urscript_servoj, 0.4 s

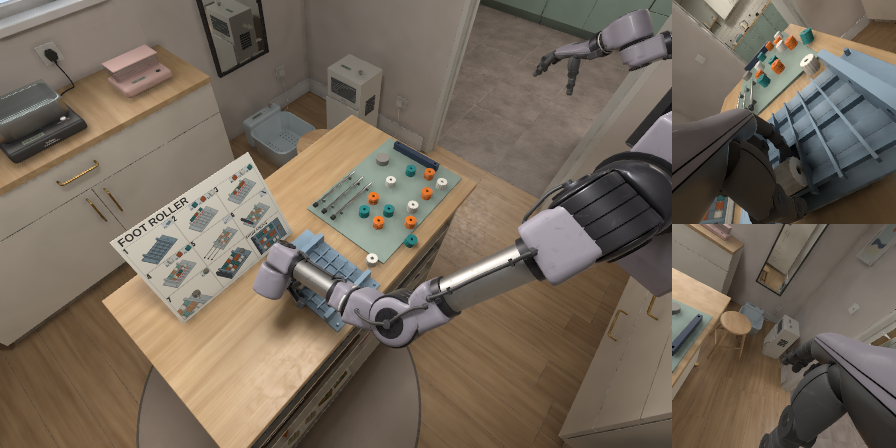R joints -30 114 127 40 -34 81, 487 -386 1201, 0 0 -100, 100 0 0, 96, tips 15 -12 123, 26 105 124, 5 106 125, -16 106 122, -40 102 103. L joints 12 42 60 81 -70 -98, 435 525 885, 16 5 -99, -43 90 -2, 34, tips 15 -13 125, 23 -79 126, 5 -44 72, -11 -40 64, -27 -38 58. Torso joints 781. Base. Camera -32 679 1837, 50 -29 -81, -50 -86 0
servoj([-0.5281, 1.9878, 2.2104, 0.6936, -0.5854, 1.4126]) # right
rq_move(0) # right
set_thumb([0.015, -0.012, 0.123]) # right
set_index([0.026, 0.105, 0.124]) # right
set_middle([0.005, 0.106, 0.125]) # right
set_ring([-0.016, 0.106, 0.122]) # right
set_little([-0.040, 0.102, 0.103]) # right
servoj([0.2044, 0.7281, 1.0443, 1.4208, -1.2241, -1.7160]) # left
rq_move(165) # left
set_thumb([0.015, -0.013, 0.125]) # left
set_index([0.023, -0.079, 0.126]) # left
set_middle([0.005, -0.044, 0.072]) # left
set_ring([-0.011, -0.040, 0.064]) # left
set_little([-0.027, -0.038, 0.058]) # left
set_torso([0.781])
set_base([0.000, 0.000, 0.0000])

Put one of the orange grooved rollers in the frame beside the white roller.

servoj([-0.5290, 1.9882, 2.2106, 0.6923, -0.5851, 1.4141]) # right
servoj([0.1747, 0.7496, 1.1163, 1.4322, -1.2239, -1.6569]) # left
rq_move(166) # left
set_index([0.024, -0.079, 0.126]) # left
set_middle([0.005, -0.043, 0.074]) # left
set_ring([-0.011, -0.040, 0.065]) # left
set_little([-0.027, -0.038, 0.059]) # left
